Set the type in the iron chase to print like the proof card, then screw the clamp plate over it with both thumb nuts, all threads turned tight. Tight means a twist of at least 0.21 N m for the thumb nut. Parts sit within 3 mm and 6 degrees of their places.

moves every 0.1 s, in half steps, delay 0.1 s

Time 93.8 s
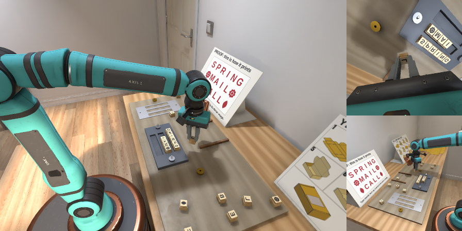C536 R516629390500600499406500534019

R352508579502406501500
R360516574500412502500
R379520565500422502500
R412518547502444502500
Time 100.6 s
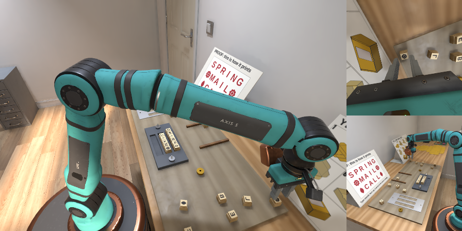C536 R580636331500600500402500479029

R498530502
R498524502
hold
hold
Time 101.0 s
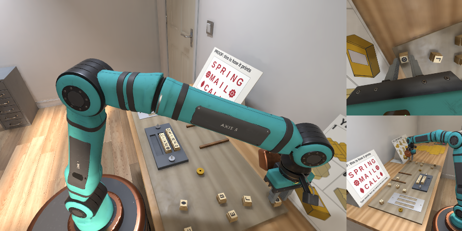C536 R579641331500600500402500479029

hold
R500498502500500500486
hold
hold
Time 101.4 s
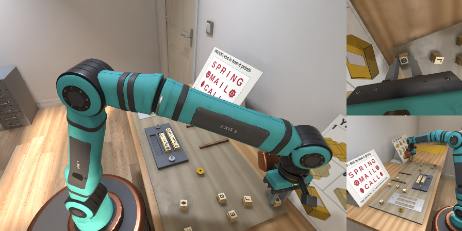C536 R579642331500600500402500479019

hold
R498498502500500500494
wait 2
R498484502
R498470502
R495446503
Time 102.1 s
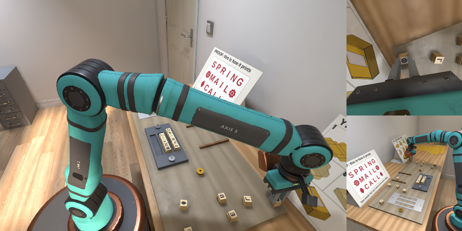C536 R580642331500600500402500479019

R493430505
R483428515
R470438526500498500500
R448460544
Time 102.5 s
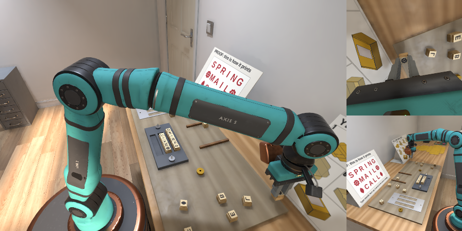C536 R578632332500600500402500479019

R428476560500496500500
R405488580
R387494594500496500500
R371496608500496500500
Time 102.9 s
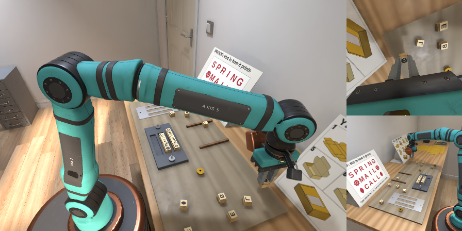C536 R568629341500600500402500478019

R361496616500494500500
R356496622500494500500
R352498625502494500500
R351498625502494500500
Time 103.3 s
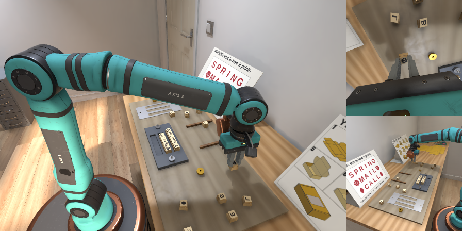C536 R548628358500600499403500475019

R350498624
R351498624501494502500
R352498623501494502500
R351498624501494502500
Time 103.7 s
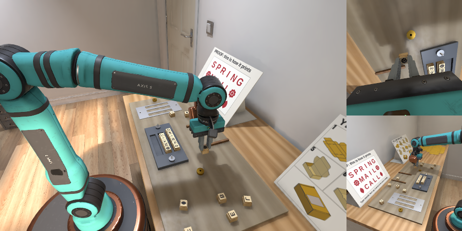C536 R525628377500600499404500472019

R351498623502494501500
R356498619502494501500
R363500613
R378504602502496501500
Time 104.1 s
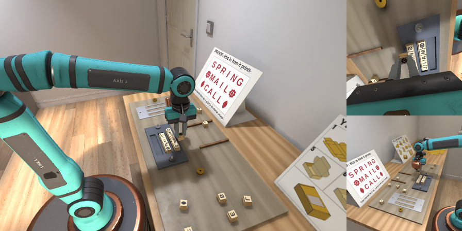C536 R504629396500600499405500469019

R394510587502496501500
R416514569
R436518552
R459516534
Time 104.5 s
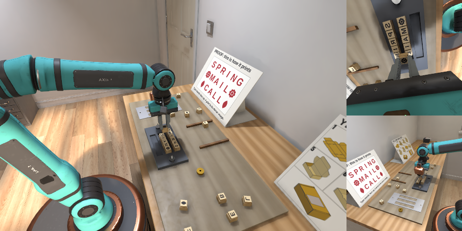C536 R488630409501600499405500468019

R476514521
hold
hold
hold
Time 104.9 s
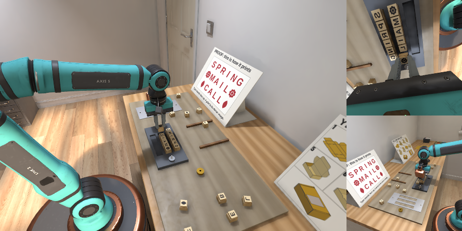C536 R484633412500600500405500467019

hold
hold
hold
hold
R499498497
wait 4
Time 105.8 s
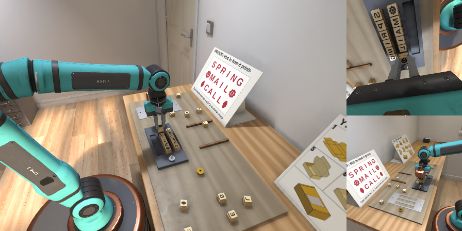C536 R484633412500600500405500467019

R498506499
R496514501
R496520501
R497524501
R498522499
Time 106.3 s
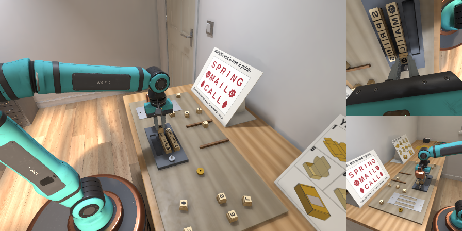C536 R484635412500600500405500467019

R499520497
R499518497
R499516497
R499516497
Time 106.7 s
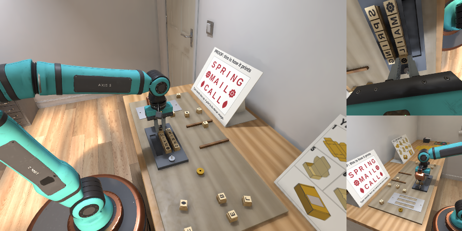C536 R484638412500600500405500467019

R498514499
R498510499
hold
R498502499
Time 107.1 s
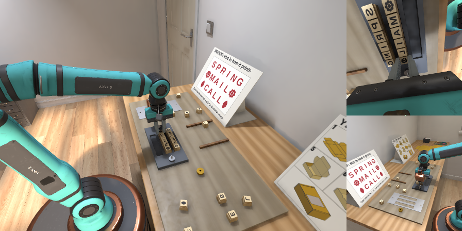C536 R484641412500600500405500467019

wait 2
R498500499500498500514
R498500499500498500507
hold
R498498499500500500500
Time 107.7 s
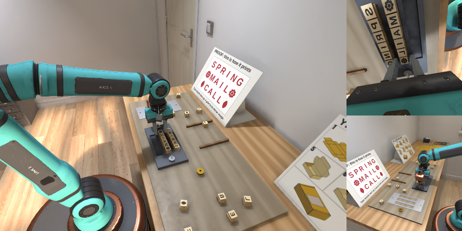C536 R484641412500600500406500467026

R498492499
R498484499
R503470503500496500500
R509456512500488500500
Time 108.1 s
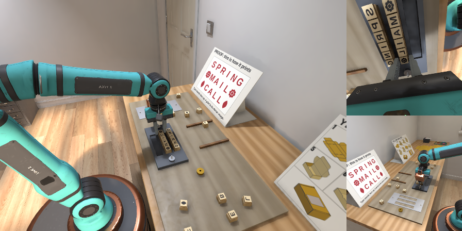C536 R484640412500600500406500467026

R525452532500466500503
R548460560500438500500
R573472591500406500500
R592486614500382500500
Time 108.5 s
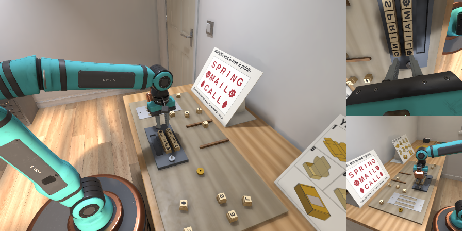C536 R488633417500600500414500450029

R604496628500368500500
R608504634500362500500
R604508629500366500500
R594512619500378500500
